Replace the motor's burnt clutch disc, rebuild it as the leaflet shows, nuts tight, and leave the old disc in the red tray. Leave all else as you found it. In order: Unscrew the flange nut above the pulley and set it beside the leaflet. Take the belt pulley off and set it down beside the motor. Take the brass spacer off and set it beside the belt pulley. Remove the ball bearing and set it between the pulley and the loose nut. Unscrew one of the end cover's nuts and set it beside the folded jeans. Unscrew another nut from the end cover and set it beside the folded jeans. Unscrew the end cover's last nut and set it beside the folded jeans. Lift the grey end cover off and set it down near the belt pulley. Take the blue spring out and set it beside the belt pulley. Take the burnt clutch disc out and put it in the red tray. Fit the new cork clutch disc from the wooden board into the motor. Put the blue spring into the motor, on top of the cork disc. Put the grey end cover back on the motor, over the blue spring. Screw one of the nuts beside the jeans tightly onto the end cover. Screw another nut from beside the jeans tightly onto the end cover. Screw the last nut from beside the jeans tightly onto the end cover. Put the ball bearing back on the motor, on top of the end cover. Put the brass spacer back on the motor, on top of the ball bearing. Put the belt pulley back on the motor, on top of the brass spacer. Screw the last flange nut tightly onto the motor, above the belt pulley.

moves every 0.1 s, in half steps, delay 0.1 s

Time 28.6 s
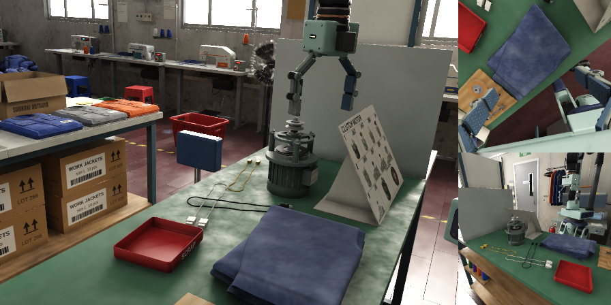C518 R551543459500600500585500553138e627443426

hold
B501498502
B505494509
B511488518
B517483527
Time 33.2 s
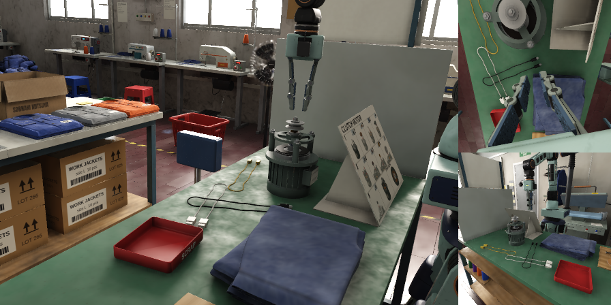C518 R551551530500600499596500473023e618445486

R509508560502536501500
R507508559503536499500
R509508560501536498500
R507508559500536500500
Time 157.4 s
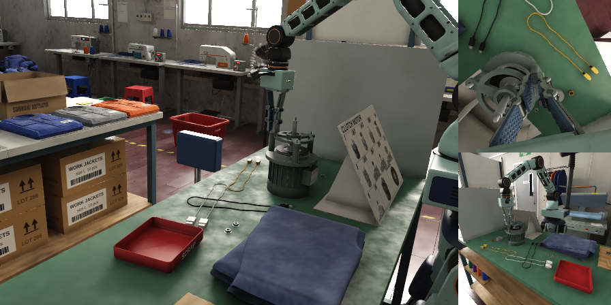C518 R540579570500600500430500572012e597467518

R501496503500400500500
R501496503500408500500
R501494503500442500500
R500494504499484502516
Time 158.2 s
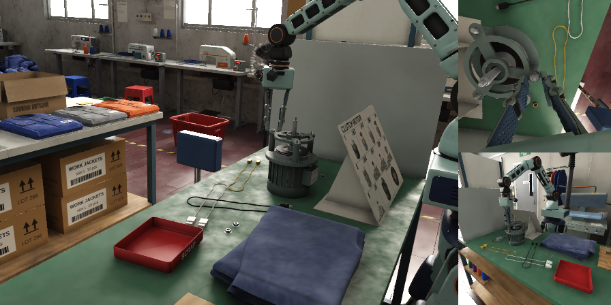C518 R540578571499600501401499516028e601466521

R501502498500610500500
R501500498500610500500e476498471
R501500498500612500500
R500500500500612500500
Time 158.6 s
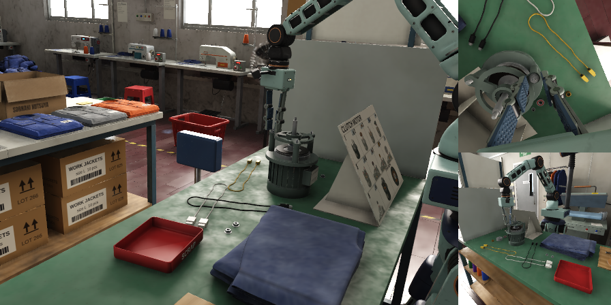C518 R540578571500600500442500581028e597466517

R500502500500612500500
R500502500500610500500
R500500500500612500500
R500500500500610500500
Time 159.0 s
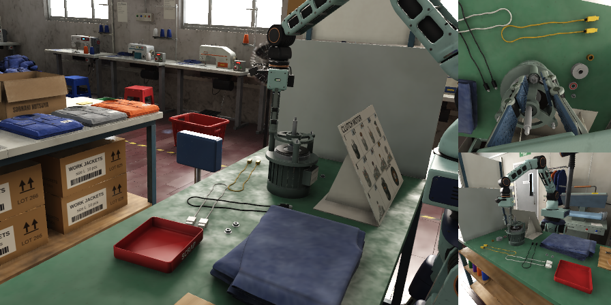C518 R540578571500600500521500598028e592467512

R501500498500612500500
R501500498500612500500
R500500500500610500500
R500500500500610500500e474514476
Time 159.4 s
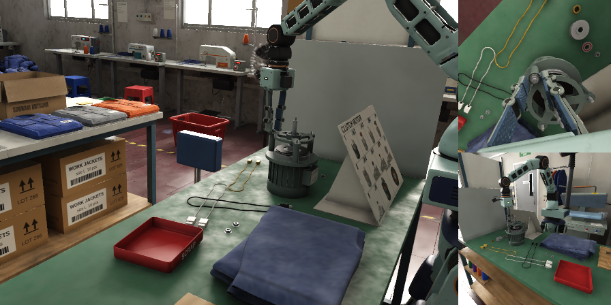C518 R540578571500600501587500550028e588468507

R500500500500610500500
R498500499499610502500
R500502500500610500500
R502502501498610499500
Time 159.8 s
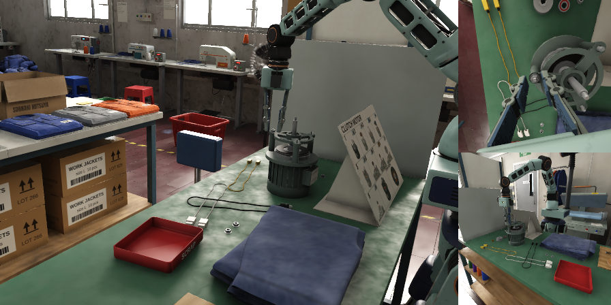C518 R540578571500600500595500469028e583471502

R500500500500612500500
R500500500500612500500
R501500498500612500500e474520476
R500502500500610500500
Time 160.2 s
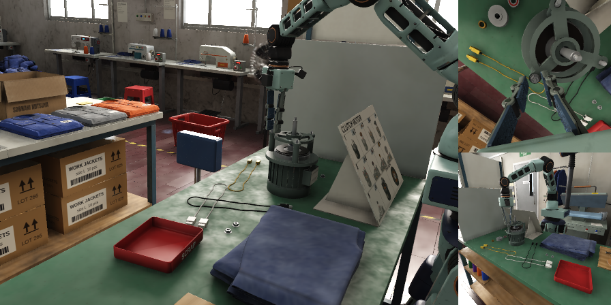C518 R540578571500600500541500409028e579474498

R498502499500612500500
R500500500498604499472
R502500501500564500500
R500500500500524500500
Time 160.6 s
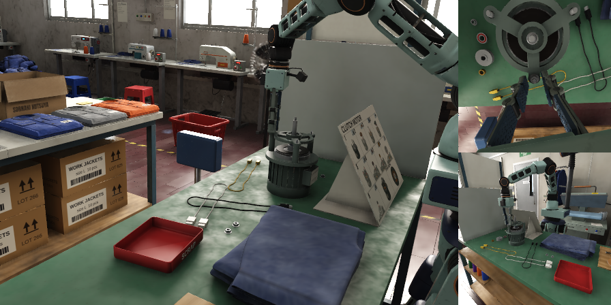C518 R540578571500600500462500408027e574478494

hold
hold
R500500500500454500500
R500498500500410500500
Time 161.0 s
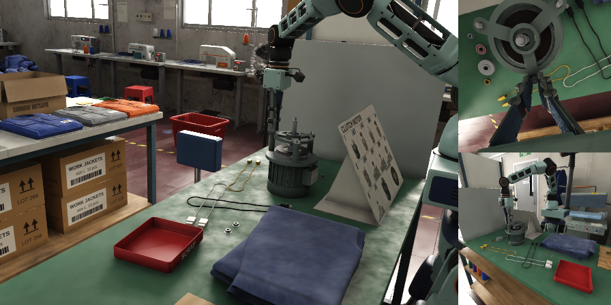C518 R540578571500600500452500412012e573479494

R500498500500394500500
R500498500500392500500e517484515
R500498500500392500500
R500498500502392501500
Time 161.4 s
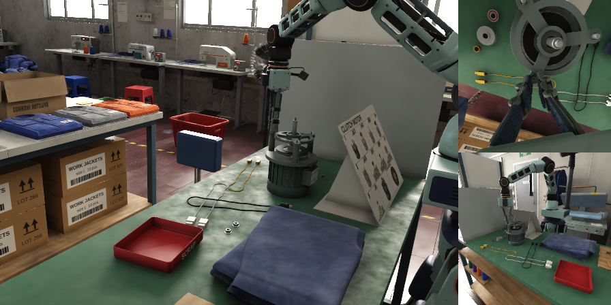C518 R540578571500600500523500403012e577475497

R500498500499394502500
R500498500499392502500
R500498500500392500500
R499498502500392500500
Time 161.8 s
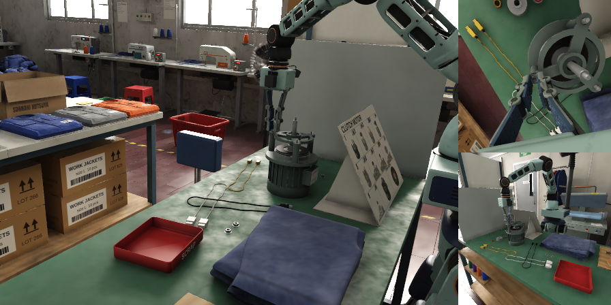C518 R540578571500600500586500449012e582472501

R499498502500392500500
R499498502499392502500
R499498502499394502500
R499498502500394500500e517492515
